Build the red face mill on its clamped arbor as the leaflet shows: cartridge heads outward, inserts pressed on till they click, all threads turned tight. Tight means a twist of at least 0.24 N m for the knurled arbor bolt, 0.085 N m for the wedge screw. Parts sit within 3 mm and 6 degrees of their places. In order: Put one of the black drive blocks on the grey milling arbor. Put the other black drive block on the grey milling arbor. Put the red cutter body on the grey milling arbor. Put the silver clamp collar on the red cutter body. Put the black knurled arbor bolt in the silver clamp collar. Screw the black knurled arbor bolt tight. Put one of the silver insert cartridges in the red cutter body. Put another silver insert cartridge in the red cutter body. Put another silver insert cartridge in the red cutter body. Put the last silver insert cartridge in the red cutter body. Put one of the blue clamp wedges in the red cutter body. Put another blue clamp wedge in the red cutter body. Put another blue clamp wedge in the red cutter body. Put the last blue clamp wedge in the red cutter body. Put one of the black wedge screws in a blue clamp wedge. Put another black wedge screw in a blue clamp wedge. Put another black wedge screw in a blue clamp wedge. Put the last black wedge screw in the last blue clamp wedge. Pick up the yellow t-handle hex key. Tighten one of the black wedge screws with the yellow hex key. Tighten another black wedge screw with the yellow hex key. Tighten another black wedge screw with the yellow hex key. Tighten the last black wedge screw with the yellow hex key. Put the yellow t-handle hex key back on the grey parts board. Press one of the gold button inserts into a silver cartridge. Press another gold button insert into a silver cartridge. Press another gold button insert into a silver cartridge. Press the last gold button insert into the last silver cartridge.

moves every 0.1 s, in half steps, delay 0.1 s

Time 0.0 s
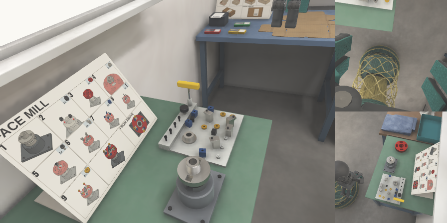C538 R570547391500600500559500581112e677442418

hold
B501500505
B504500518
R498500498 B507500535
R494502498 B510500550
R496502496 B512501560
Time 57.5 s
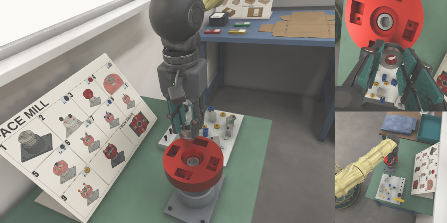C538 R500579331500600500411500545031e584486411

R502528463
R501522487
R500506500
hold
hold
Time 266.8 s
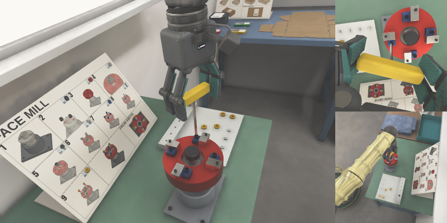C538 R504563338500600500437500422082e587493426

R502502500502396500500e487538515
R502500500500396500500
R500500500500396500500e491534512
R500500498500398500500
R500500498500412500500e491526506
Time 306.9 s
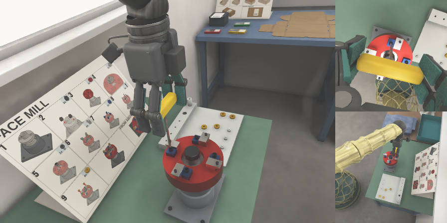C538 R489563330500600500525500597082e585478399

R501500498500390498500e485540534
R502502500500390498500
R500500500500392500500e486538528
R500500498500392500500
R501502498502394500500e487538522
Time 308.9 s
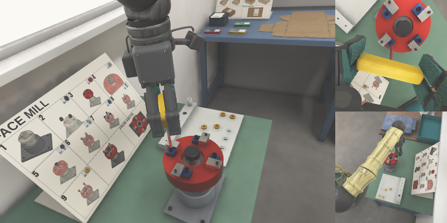C538 R490563330500600500506500400082e575507416

hold
hold
R500500498
R500502498
R500506500
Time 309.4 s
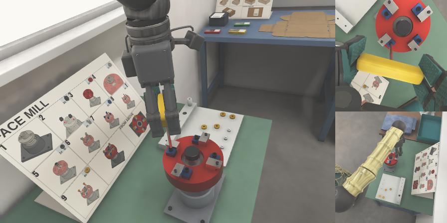C538 R490563330500600500506500400082e575507416

R500508500e497510503
R500506500
R500504500500532500500
R502502500500574500500e505484497
R502500500500598500500
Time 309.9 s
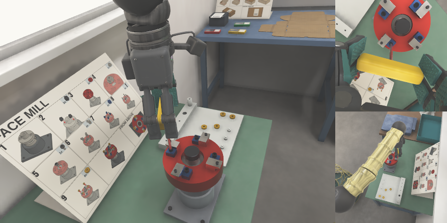C538 R489565330500600500479500402082e575507416

R502500500500604500500e506474490
R502500500500606498500
R502500500500604498500e505474487
R502498500502604500500
R502498500502606500500e507470484
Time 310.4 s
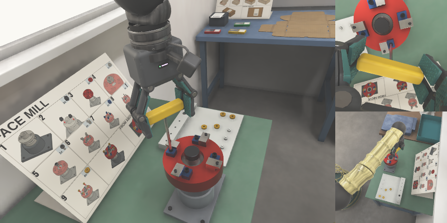C538 R490565330499600500403499474082e577499413

R502498500500604498500
R502498500500604498500e508470482
R502498500500604498500
R502498500501606498500e509466477
R501498498501604498500
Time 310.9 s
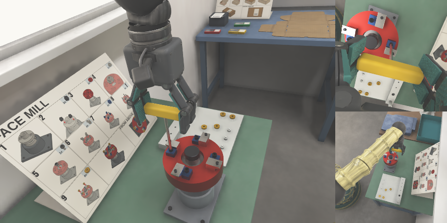C538 R489565330499600499420500560082e580490409

R502498500500606498500e510464473
R502498500500608500500e512466473
R502498500500608500500
R500498498500610498500e512462462
R500498498501610498500e512464462
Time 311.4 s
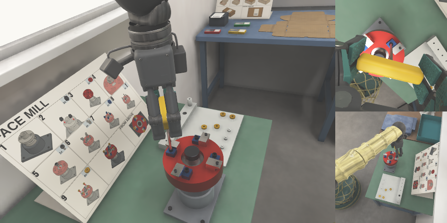C538 R489565330500600499521501598082e584480401

R502498500502610500500
R502498500500610500500e517460459
R502498500500612500500
R500498500502616500500e518462446
R502496500502616500500
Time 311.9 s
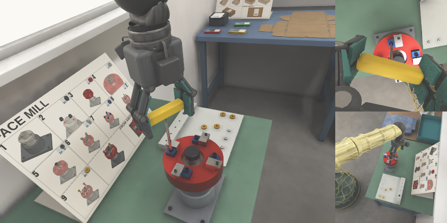C538 R489566330500600499593500538082e588469389

R502496501502616500500e519466438
R502496501502616500500
R502496500502598500500e515474441
R502496500502556500500
hold
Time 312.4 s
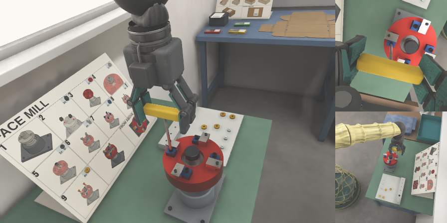C538 R490565330499600500587500450082e592462375

hold
R502490501500492498500
R502484500501478498500
R502486500502440500500
R500496498500404500500e486524555
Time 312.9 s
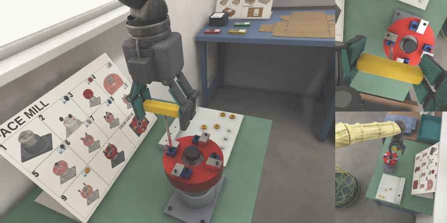C538 R490563330500600501598500480082e592462377

R499502502500390500500
R499502502500388498500e480538562
R500500498500386498500
R500500498500386500500e482540554
R500500498500386500500
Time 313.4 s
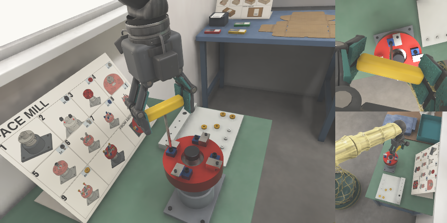C538 R490563330500600500563500578082e587472394

R500500500500388500500e481542543
R500500500500390500500
R501502498500390500500e483540535
R501500498500390500500
R501502498502392500500e484540528
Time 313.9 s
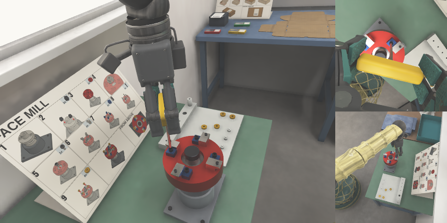C538 R490563330500600500463500593082e583483404

R500500498502392500500
R500502500500392498500e485538524
R502500500500394498500
R502500500500396500500e488536519
R501500498500396500500
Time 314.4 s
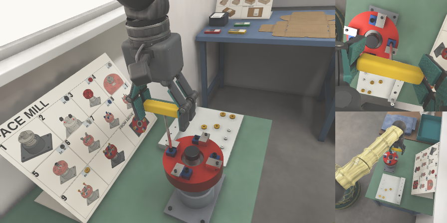C538 R490563330500600500404500527082e579493410

R500502498500396500500e489534515
R500500500500396500500e489534515
R502500500500398500500
R502500500500398500500e490530511
R500498500500396500500
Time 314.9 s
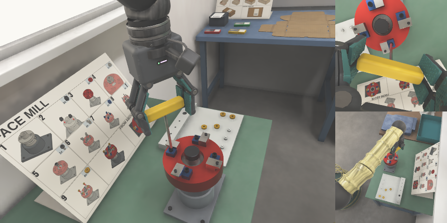C538 R490563330500600500431500427082e576502414

R500502500502396500500e490530509
R500500500502398500500
R501500498500398500500e491526506
R501500498500428500500
R500500500500470500500
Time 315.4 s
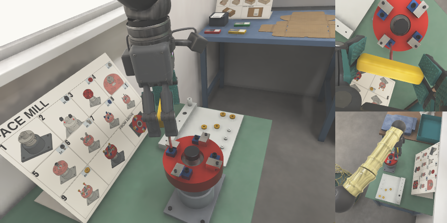C538 R490563330500600500503500400082e574508416

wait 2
R500500500
hold
R498500500
R498502500
R500506498
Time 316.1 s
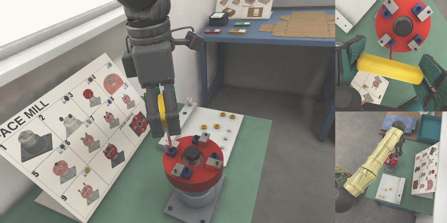C538 R489564330500600500506500400082e574508416

R500508498
R500506500
R502504500500530500500e500500500
R502504500500572500500
R500500500500594500500e507478494
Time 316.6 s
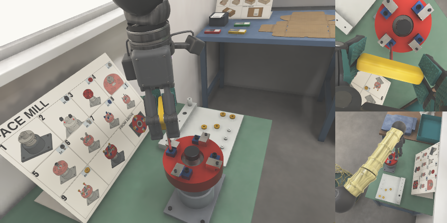C538 R489565330500600500481500402082e575507416

R502500500500602500500
R502500500500604500500e506474490
R502500500500604500500
R500500498500606500500e507472488
R500500498500604498500
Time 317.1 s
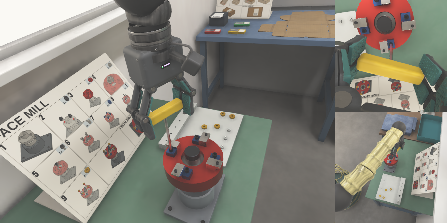C538 R490565330499600499411499454082e577500414

R500498498500604500500e509470484
R502498500500604500500
R502498500500606500500e509470484
R502498500500606500500
R500498500500604498500e509466477
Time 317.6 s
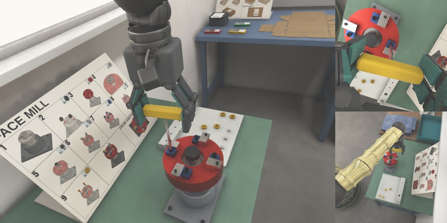C538 R489565330499600500419500559082e580491409

R500498500500604498500e509468475
R502498500500606500500e510466473
R502498500500608500500
R501498498500612500500e513462466
R500498498501610498500
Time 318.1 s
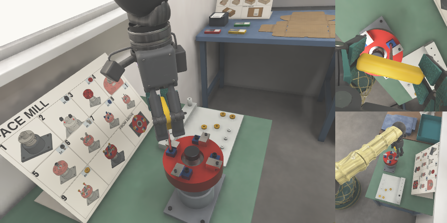C538 R489566330499600499498501600082e583481402

R500498500500608498500e512462462
R502498500500612500500
R502498500500612502500e517460457
R502498500502614500500
R500498500500616500500e518464446
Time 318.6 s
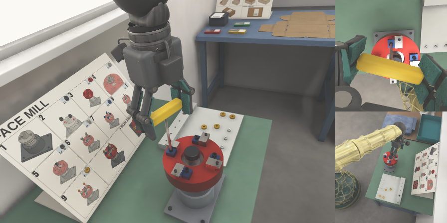C538 R489566330500600500592500540082e588470390

R502498500500614500500
R502496500502614500500e519466438
R502496500502606500500
R502496500502564500500
hold
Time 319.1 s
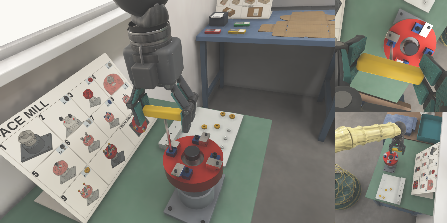C538 R489566330500600500587500450082e592463376

hold
hold
R500490502501492498500
R500484500502478500500
R502488500500442500500e493514539
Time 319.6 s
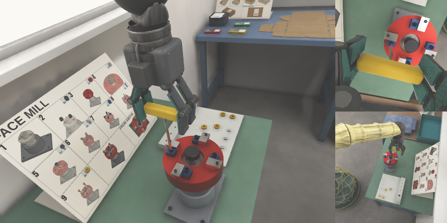C538 R489564330500600500589500454082e592462376

R502496500500404500500e483528561
R499502502500388498500
R498502500500388498500e480538556
R500500498500386500500
R500500498500388500500e483540549
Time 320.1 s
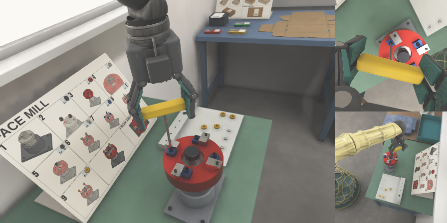C538 R489563330500600500584500554082e588471392

R500500500500390500500
R500502500500392500500e483540541
R501500498500392500500
R501500498502392500500e483540533
R500500498502390500500
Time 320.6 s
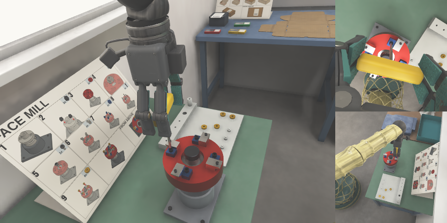C538 R490563330500600500496500600082e583482403

R500502500500392498500e484540528
R502500500500392498500
R501502498500392500500e487538524
R500500498500392500500
R500500500500394500500e488536519
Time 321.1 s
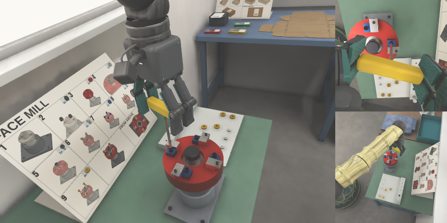C538 R490564330500600500412500547082e579492409

R502500500500396500500
R502502500500396500500e489534515
R501500498500398500500
R500500500500396500500e491530512
R500500500500396500500e488532511
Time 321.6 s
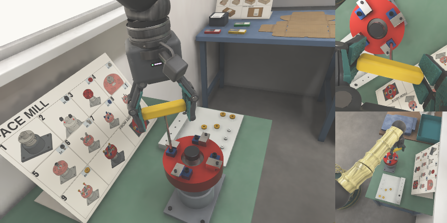C538 R490564330500600500408500461082e577501414

R500500500502398500500e490530509
R502500500502396500500
R501500498500396500500e494526508
R500500500500398500500
R500500500500424500500e493522506
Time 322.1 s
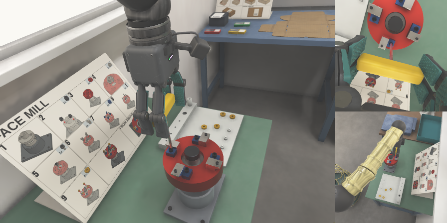C538 R490564330500600500491500400082e575508416

R500500500500466500500
hold
hold
hold
R500498500
R498498500
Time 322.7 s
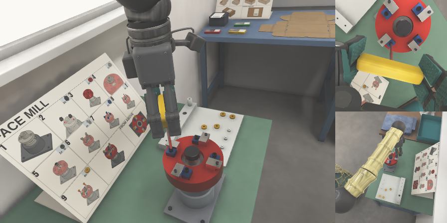C538 R490564330500600500506500400082e574510417

R498502500
R498506499
R500508498
R500506500
R500504500500526500500
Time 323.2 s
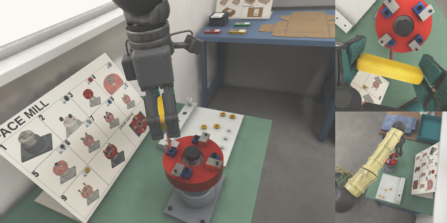C538 R489565330500600500506500400082e574510416

R500500500500568500500e503486495
R502498500500594500500
R502498500500600502500e507474494
R502498500500600500500
R502498500500600500500e508474492
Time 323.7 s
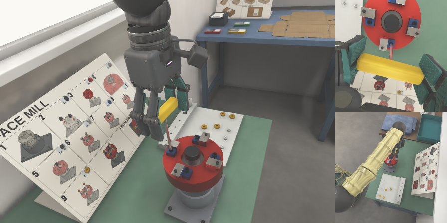C538 R489565330500600499431499427082e576504415

R502498500500600500500
R501498498500604500500e507472486
R500498498500606498500
R500498498502604500500e507472484
R502498500500606500500
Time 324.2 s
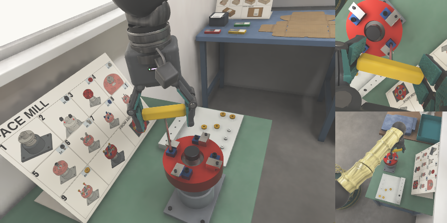C538 R489566330500600500402500517082e578497412

R502498500500606500500
R500498500500604500500e510466479
R500498498500604500500
R500498500500606500500e511466477
R500498500500608500500
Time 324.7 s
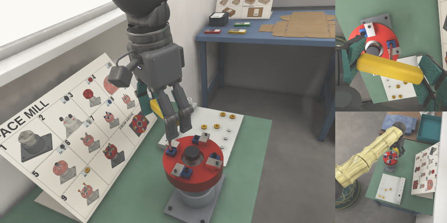C538 R489566330500600500463500593082e581487406

R500498500500604500500e512464473
R500498500500606500500
R502498500500610500500e515462466
R502498500502612500500
R502498500502612500500e517462457
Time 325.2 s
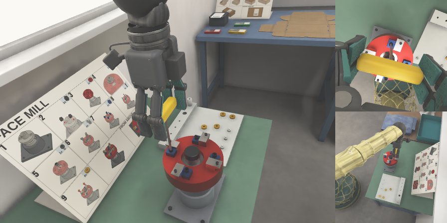C538 R489566330500600499569500573082e585476397

R500498500502610500500
R500498502500610500500e515462451
R500496502500586500500
R502496500502542500500
hold
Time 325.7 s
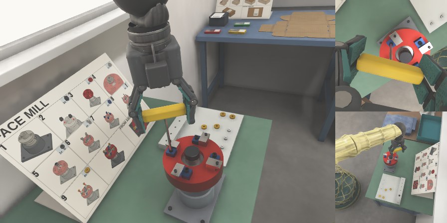C538 R489566330500600499599500510082e588469388

hold
R500496500502488500500e496506507
R500496500502476500500
R500492502500480500500
R502488501500486500500
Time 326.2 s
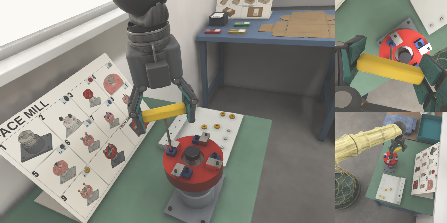C538 R489565330500600500598500522082e588470389

R503476497500474500500
R503470493500452500500e500508518
R504478491500424500500e493520530
R507494488502402500500e486530536
R509500486502392500500e484534537
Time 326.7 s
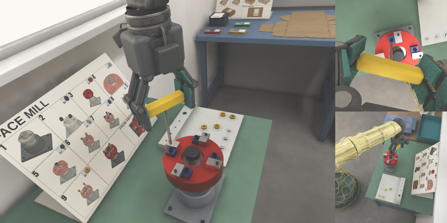C538 R491560329500600500570500571082e587473395

R509500486500392498500e483536533
R507498486500392498500e484536530
R507500488500392500500e484536528
R507500488500392500500e485536526
R509498486500392500500e485536522
